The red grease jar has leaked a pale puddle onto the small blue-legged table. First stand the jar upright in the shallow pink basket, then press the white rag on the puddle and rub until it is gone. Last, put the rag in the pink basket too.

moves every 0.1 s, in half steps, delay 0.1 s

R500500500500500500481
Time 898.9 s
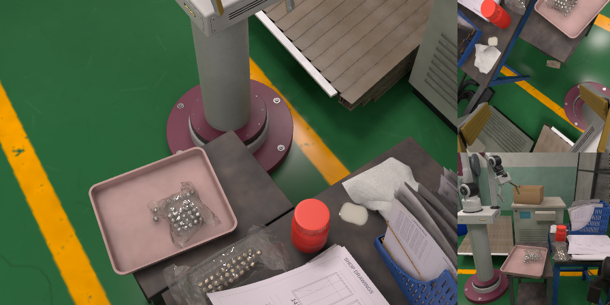C558 R501735478518593467406526521144

R501504488498496505500
R501512469492490512500
R504520441488484521500
R506530416481478526500
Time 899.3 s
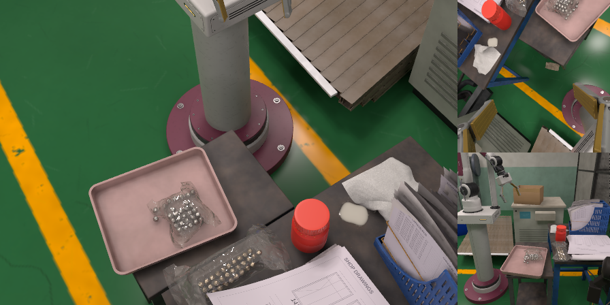C558 R501736475516593466404523518125

R509532399476474529500
R510536392475472527500
R511536389473470523500
R513538389475470518500
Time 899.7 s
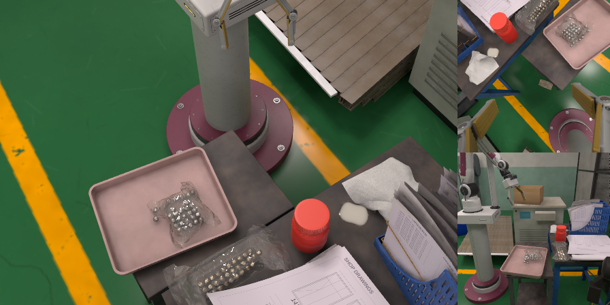C558 R503742459507590457400509502125

R511536389475472513500
R512536391478472510500
R510534392481474506500
R511532394483472501500
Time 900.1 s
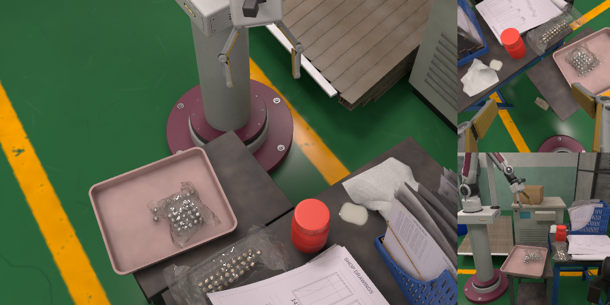C558 R505748441508584447401500485125

R507530400485474500500
R507524413488476499500
R507520422490480498500
R507518429492480497500
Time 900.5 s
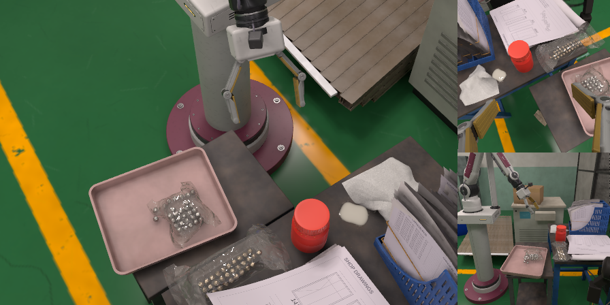C558 R507754426516580443404498471125

R508524422494478496500
R512532415496472495500
R517542407498468496500
R523552406500464496500
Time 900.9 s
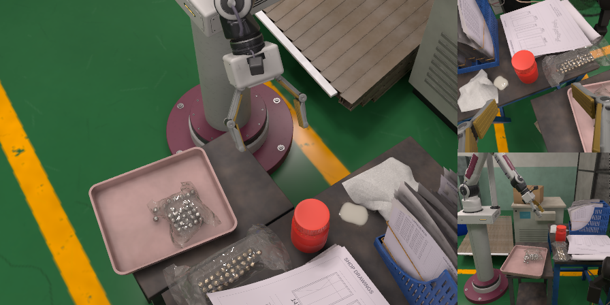C558 R509758413525578443409499458125

R526558418502464499500
R529562434503464501500
R522548457503474501500
R513528476
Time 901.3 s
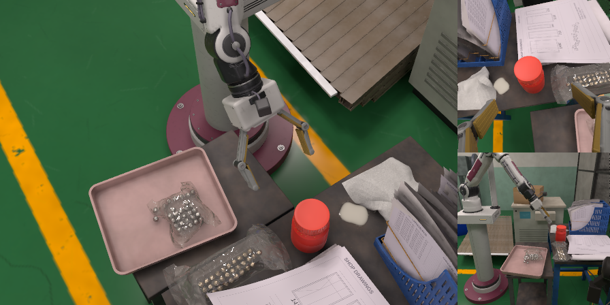C558 R513768401536579451419500441125

R505508491500494500500
hold
hold
R500500500
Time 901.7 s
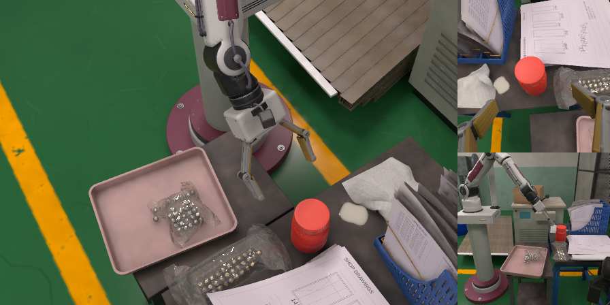C558 R514770399538579453422500437125

R503506497
R512522488
R522540477
R532560464
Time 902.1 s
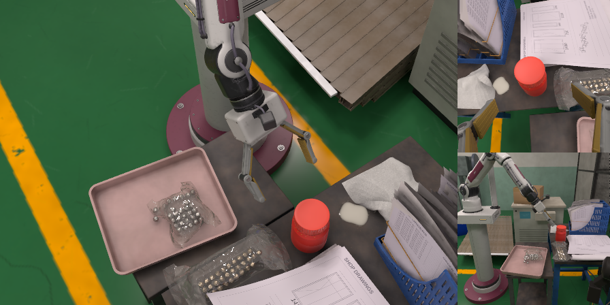C558 R515772398538579453422500437125

R537572457
R540578453
R542578452
R540576453
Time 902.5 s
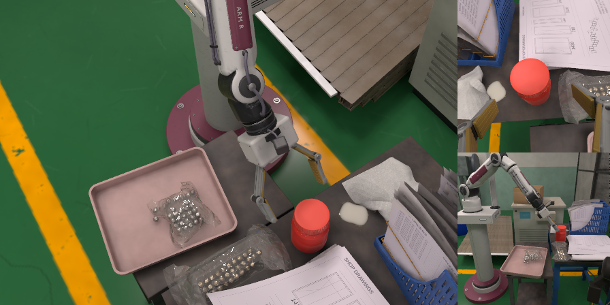C558 R521784391538580453422500437125

R539572456
R531560462497498499500
R524546471
R516526482
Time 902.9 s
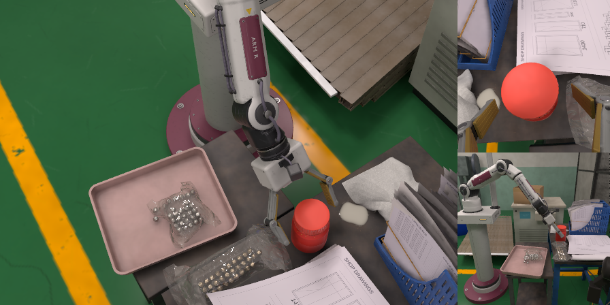C558 R527795385538580453423500437125

hold
hold
hold
R500500500500500500460
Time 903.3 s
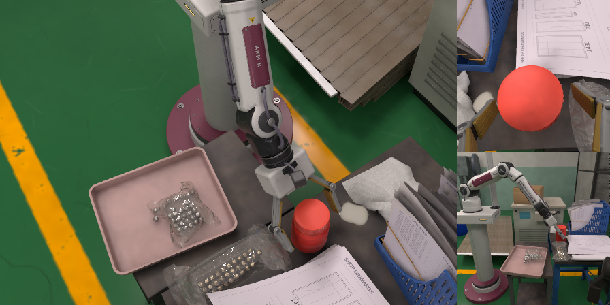C558 R529797383539579453423500436125

R498500501500500500460
R498500501500500500460
hold
R500500500500500500460
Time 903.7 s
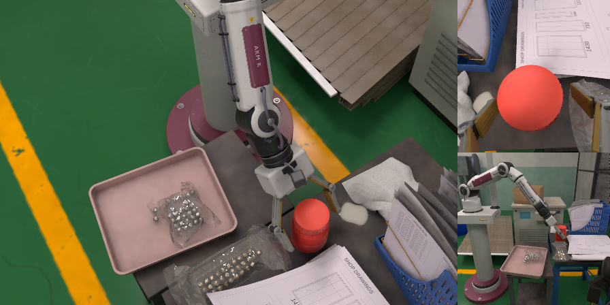C558 R529797383539579453423500436114

R500500500500500500460
R500500500500500500460
R500500500500500500490
R500500500500500500490
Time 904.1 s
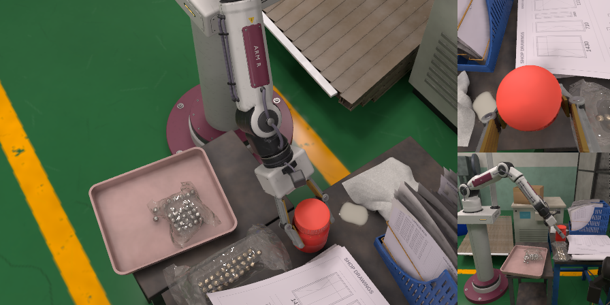C558 R529797383539579452423500436074

R500490500500500500490
R500476500
R500454500
R502436499
